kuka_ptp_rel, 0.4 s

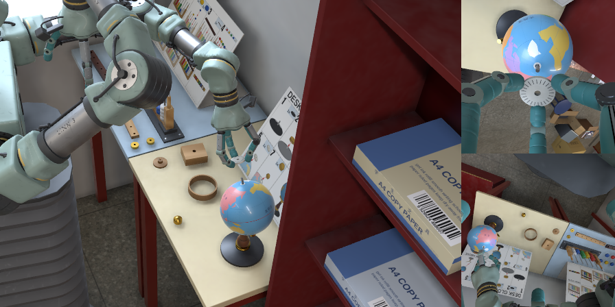R joints 129 9 -65 104 -92 132 152, 252 6 611, 0 0 -100, 0 100 0, 142, tips 0 -82 147, 71 41 147, -71 41 147. L joints 95 12 -96 75 -102 74 16, 596 -55 312, 14 -37 -92, 88 -37 29, 33, tips 0 24 146, 22 -13 146, -22 -13 146. Torso joints 495. Base. Camera 164 -1197 1533, 24 67 -70, 96 -28 7

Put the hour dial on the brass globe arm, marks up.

L: PTP_REL {A1 -2.69, A2 -2.00, A3 -0.62, A4 -2.78, A5 -0.88, A6 -2.09, A7 -0.13}
L: GRIP(18.4)
